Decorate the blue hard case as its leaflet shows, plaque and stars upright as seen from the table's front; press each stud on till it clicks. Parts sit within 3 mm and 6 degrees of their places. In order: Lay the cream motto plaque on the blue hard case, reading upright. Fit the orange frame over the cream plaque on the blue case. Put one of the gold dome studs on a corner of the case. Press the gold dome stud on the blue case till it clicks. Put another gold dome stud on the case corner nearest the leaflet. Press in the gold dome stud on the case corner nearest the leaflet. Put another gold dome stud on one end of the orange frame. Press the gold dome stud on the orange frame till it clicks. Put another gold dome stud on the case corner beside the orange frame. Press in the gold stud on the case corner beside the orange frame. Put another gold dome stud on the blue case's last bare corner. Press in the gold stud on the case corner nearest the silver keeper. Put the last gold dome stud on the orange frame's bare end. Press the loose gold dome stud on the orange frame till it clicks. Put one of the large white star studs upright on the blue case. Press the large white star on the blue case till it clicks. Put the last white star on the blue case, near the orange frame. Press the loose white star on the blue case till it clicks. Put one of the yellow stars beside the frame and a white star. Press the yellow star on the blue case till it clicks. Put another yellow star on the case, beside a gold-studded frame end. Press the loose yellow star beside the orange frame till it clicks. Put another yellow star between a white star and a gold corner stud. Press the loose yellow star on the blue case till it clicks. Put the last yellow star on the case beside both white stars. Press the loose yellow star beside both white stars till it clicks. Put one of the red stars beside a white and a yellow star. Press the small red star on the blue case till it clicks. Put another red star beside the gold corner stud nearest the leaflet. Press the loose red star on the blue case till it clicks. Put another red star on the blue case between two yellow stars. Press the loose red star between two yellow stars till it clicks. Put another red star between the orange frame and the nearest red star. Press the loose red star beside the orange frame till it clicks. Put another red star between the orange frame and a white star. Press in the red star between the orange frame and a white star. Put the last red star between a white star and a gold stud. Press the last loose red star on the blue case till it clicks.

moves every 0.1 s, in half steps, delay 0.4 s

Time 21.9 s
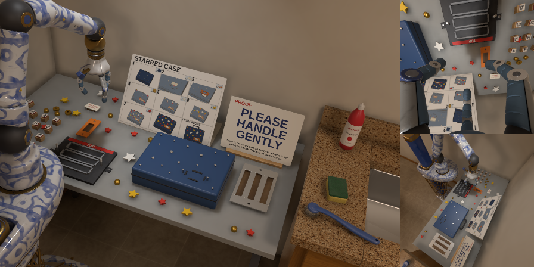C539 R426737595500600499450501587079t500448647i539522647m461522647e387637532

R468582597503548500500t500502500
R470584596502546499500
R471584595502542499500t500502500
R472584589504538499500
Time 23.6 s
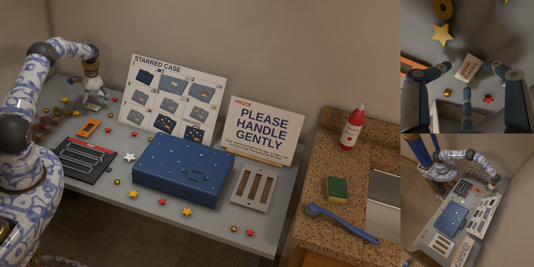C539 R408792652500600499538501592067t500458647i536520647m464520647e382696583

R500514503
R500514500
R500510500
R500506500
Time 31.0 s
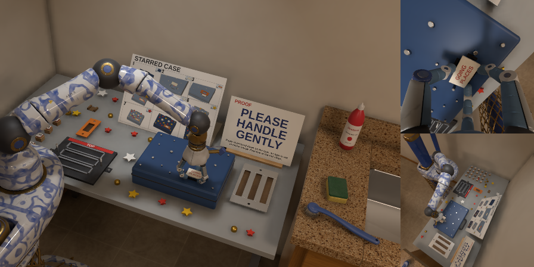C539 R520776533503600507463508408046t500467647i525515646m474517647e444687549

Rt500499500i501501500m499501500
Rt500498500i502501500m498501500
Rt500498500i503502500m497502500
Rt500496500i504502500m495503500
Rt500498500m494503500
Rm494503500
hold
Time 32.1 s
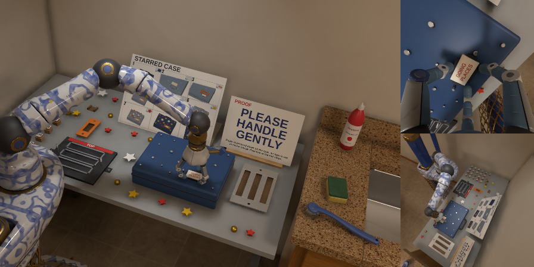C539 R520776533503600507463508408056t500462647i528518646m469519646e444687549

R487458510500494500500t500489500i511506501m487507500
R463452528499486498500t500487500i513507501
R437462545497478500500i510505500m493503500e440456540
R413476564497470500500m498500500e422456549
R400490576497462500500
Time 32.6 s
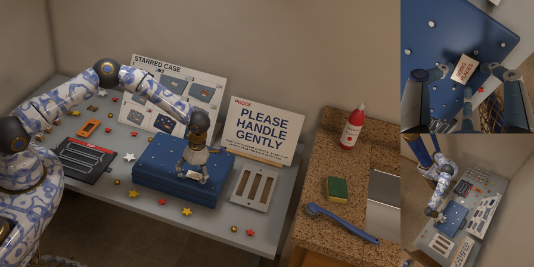C539 R520774533503600507463508407061t500461647i531519646m466521647e443686549

R392500579496458498500
R392506579494454499500
R392510579496450501500
R393514581496450501500e416478521
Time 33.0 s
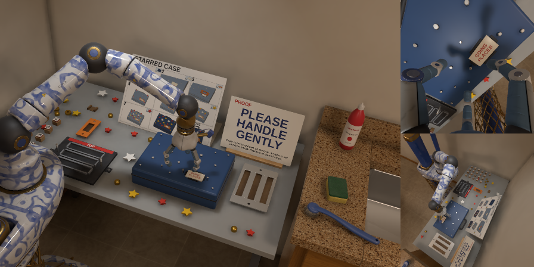C539 R507766543503600507479508403087t500449647i544525647m455526647e430676556

R392518579496448501500e419484519
R394518578496446501500e424486512
R394520578497446500500e429488509
R394522578498448501500e433494508
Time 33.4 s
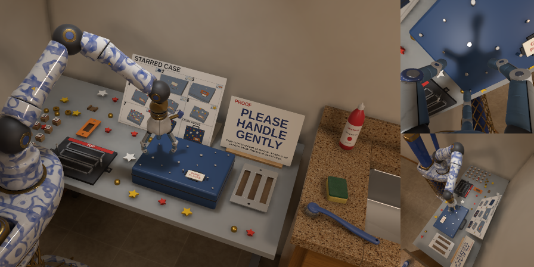C539 R483767561503600505514505401087t500449647i545526647m455526647e410666563

R394522578497450502500
R395524577497450502500
R397526576498454501500
R397530576498456501500
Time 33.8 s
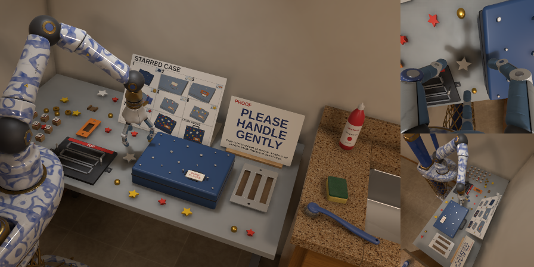C539 R460772578502600503552501415087t500449647i545526647m455526647e392663566

R399534572498460501500
R408536567498468501500
R424538555501476502500e463534518
R445540539501482502500
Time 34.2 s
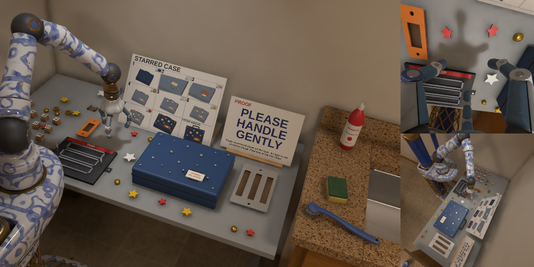C539 R437777596501600501580500440087t500449647i545526647m455526647e378664568

R470538523
R489532508
R497518502
hold
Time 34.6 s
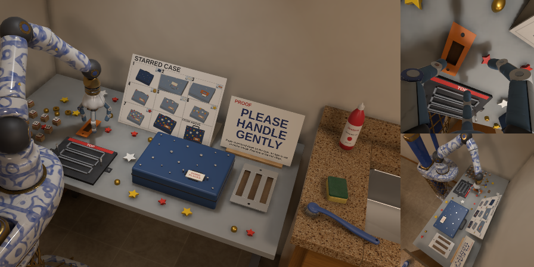C539 R416785610500600499593499462087t500449647i545526647m455526647e368670571

hold
hold
hold
R502508503t500503500i498499500m502499500
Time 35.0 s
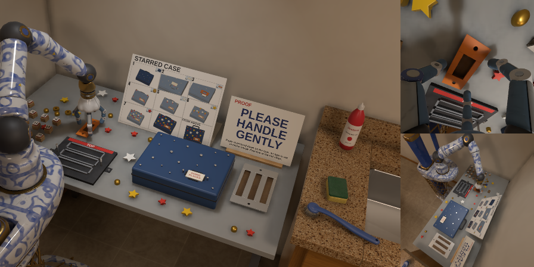C539 R412792614500600500594500466087t500449647i545526647m455526647e367675574

R502518506t500505500i496498500m504498500
R501518504
R501512502t500505500i496498500m504498500
R500506500t500505500i496497500m504498500
R500502500t500505500i496497500m504497500
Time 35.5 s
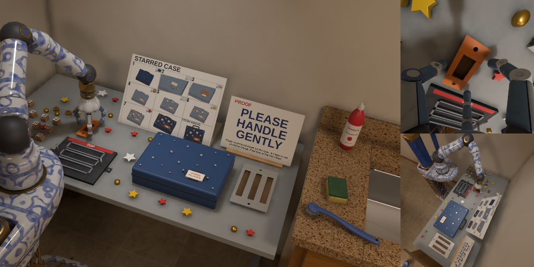C539 R412793614500600500594500466087t500449647i545526647m456526647e367675574

Rt500505500i496497500m504497500
Rt500501500i495497500m504497500
Rt500502499i498499499m501499499
Rt500505499i496497499m504497499
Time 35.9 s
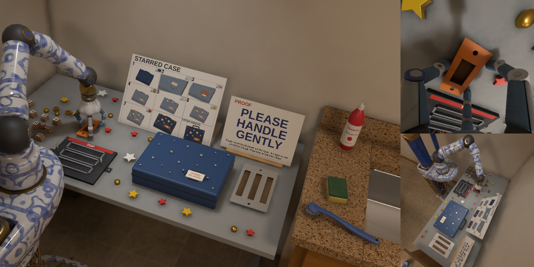C539 R413796615500600500594500466076t500455647i540523647m460523647e368678576

Ri498498499
hold
Ri498497499
hold
R500496500
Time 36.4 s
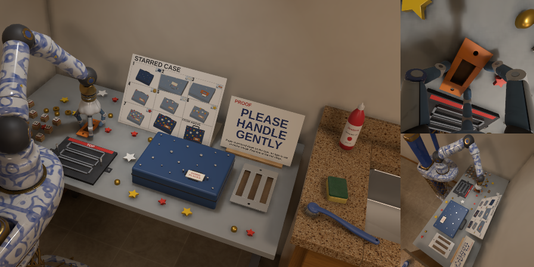C539 R413796615500600500594500466070t500457647i537522646m463522646e368678576

R506476498500498500500
R515456494500494500500
R537444477500486500500
R564440459500478500500
R588446444500470500500
R599456432500462500500
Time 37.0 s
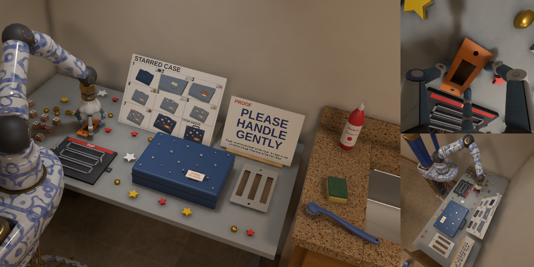C539 R413794615500600500594500466070t500457647i537522646m463522646e368676575

R604464429498458501500i499497500m502496499e570470477
R608468428498456501500e572478476
R608472428500454500500e577482472
R606476427500452500500
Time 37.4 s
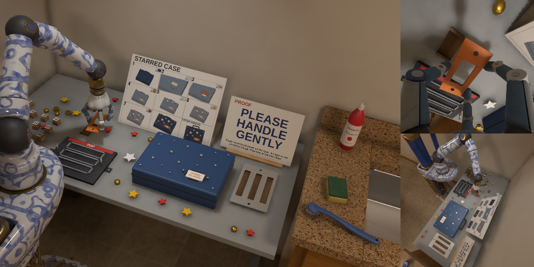C539 R426781606500600501598500482070t500457647i537522646m463522646e376666569

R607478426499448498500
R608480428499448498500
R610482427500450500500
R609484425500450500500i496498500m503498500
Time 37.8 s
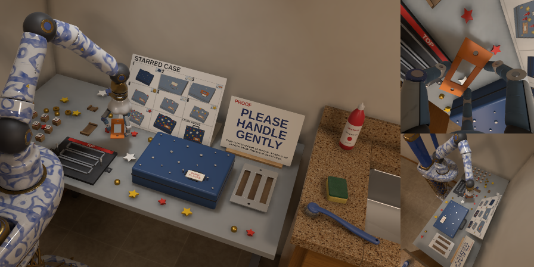C539 R449774590500600501599500516070t500457647i537521646m463521646e393660563

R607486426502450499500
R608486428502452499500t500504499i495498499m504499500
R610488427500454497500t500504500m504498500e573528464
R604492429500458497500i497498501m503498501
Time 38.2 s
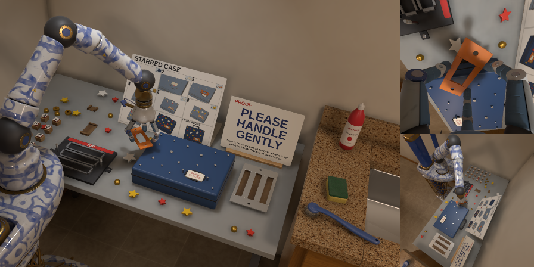C539 R473770573499600500585501553069t500457647i537521646m464521646e411659555

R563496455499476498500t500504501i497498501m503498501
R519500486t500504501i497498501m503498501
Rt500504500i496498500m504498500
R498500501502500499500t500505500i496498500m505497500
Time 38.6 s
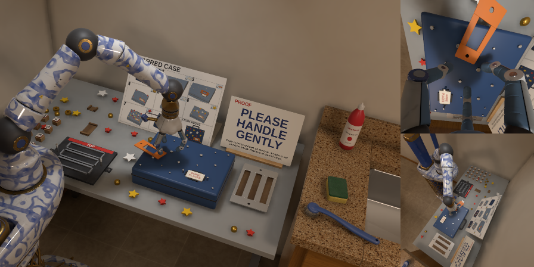C539 R497767557499600500560500580058t500463646i532519646m468519646e428663546

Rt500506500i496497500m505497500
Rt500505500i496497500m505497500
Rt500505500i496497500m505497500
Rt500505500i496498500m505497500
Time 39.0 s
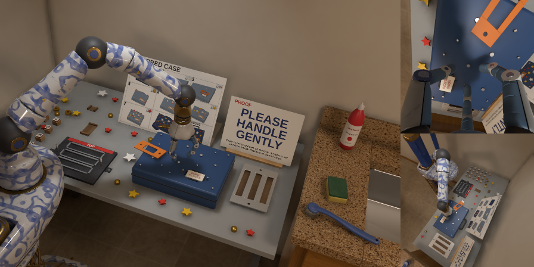C539 R505767551500600500551501586050t500468647i529517647m471516647e434666543

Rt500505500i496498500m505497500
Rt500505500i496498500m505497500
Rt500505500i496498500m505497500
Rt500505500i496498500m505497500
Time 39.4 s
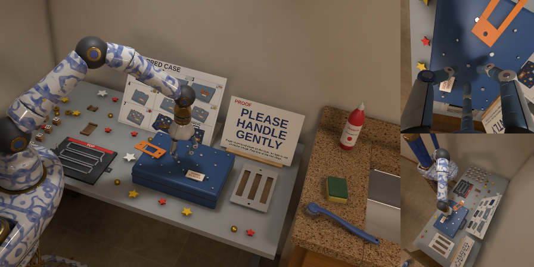C539 R505767551500600500551500586037t500474647i524514647m477513647e434666543

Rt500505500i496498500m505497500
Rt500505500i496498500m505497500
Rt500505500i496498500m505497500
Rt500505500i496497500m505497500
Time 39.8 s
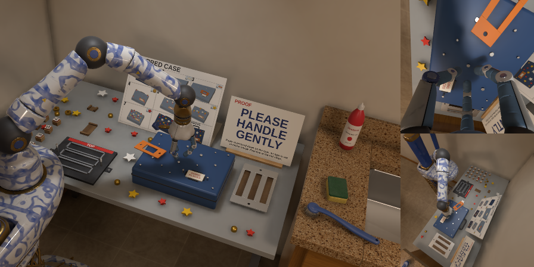C539 R505767551500600500551500586026t500481647i520511647m483510647e434666543

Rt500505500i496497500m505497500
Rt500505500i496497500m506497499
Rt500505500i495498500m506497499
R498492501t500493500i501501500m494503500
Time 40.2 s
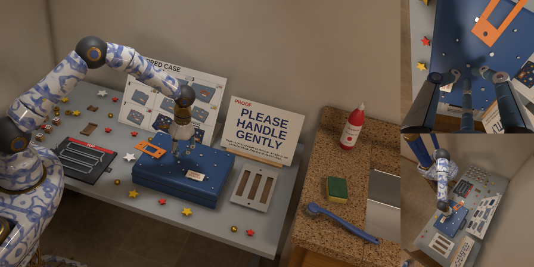C539 R505767551500600500551500586014t500487647i515509647m488507647e434666543

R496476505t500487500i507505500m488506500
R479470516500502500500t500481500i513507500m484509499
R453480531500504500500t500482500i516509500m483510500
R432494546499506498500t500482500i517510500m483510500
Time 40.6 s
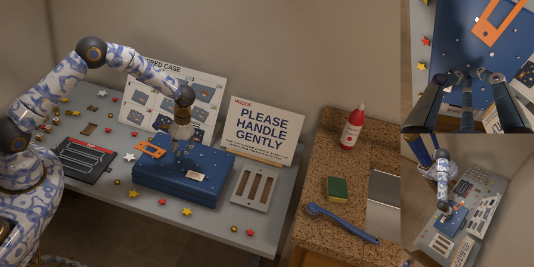C539 R505767551500600500551500586003t500492647i511506647m494504647e434666543

R418508554499510498500t500482499i517510500m483510500
R417520556499510498500t500482500i517510500m483510500
R431528545499508498500
R453532531t500493500
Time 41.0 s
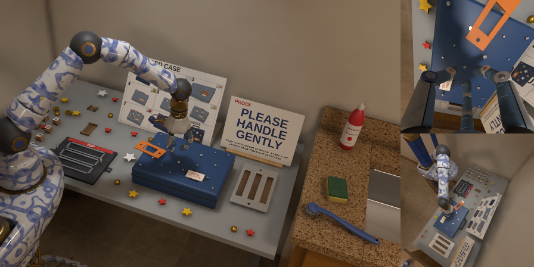C539 R500762554500600501552499585033t500474647i521512647m480512647e429661544

R478532514
R494526505
hold
hold
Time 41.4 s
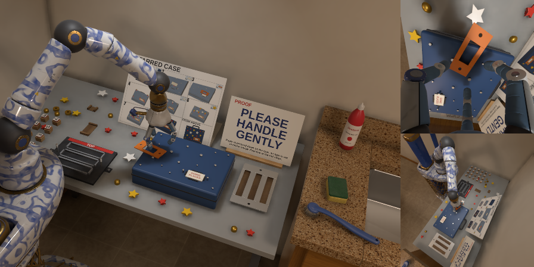C539 R483766566503600500558499582076t500453647i540523647m461523647e417657549

hold
hold
hold
R500500497
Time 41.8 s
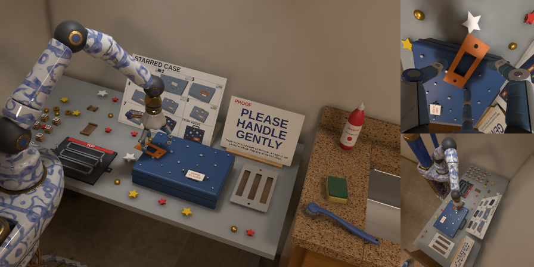C539 R480771568502600500558499581082t500451647i542525647m458524647e417658551

hold
hold
hold
R498502494500530497500m499500500
R494504489502560493500e478502517
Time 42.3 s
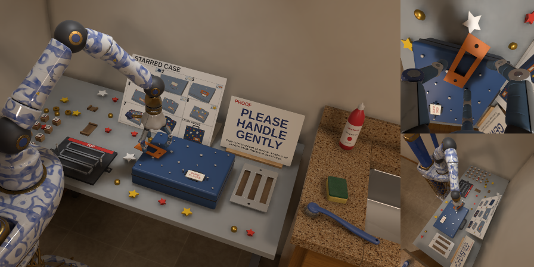C539 R480771568502600500558499581082t500451647i542525647m458524647e418658551

R494504489502568493500e473502521
R496502488501568492500e474502519
R495502486501568492500e473504521
R495502486501568492500e473506523
R496504488501568492500e473510523
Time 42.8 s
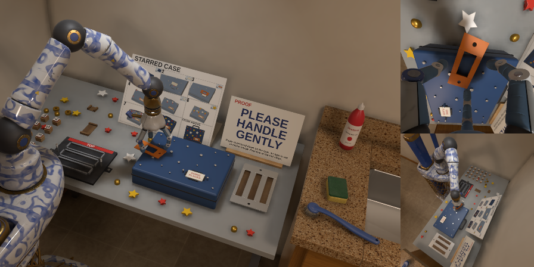C539 R480772566504600500575497566082t500451647i542525647m458524647e415658552

R496504488502562493500e475512524
R497502492501538494500e484508515
R499500498500512497500e494502505
hold
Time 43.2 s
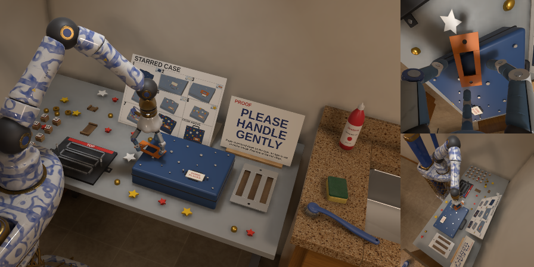C539 R479772564510599498598491520082t500451647i542525647m457524647e410659557

hold
R498502501
R500504503
R501508502
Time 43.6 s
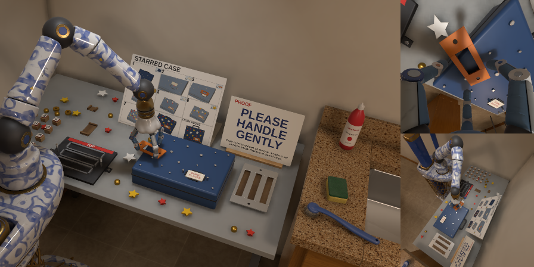C539 R479773562513599496599487489082t500451647i542525647m457524647e406661560

R500512500
R500512500
R500510500
R500512500
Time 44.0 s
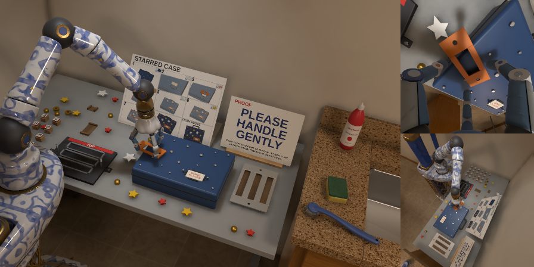C539 R478773562513599496599487490082t500451647i542525647m457524647e406661560

R500512500
hold
R499502498
Ri501500500
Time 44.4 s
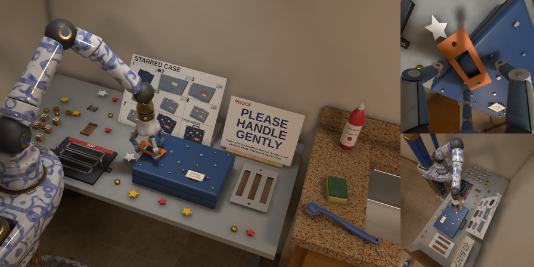C539 R479776562513599496599487490082t500451647i542525647m457524647e407663561

hold
R500502500t500503500i498498500m503499500
Rt500505500i496497501m504498500
Rm504498500
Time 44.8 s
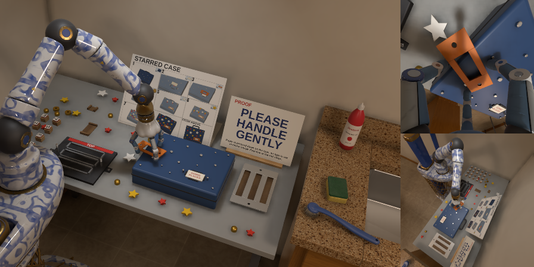C539 R479777562513599496599486490083t500451647i543525646m457524647e408663561

Rt500505500m504497500
Rt500505500i496497500m505497500
Rt500505500
Rt500505500i500500499m505498500
Rt500506500m505497500
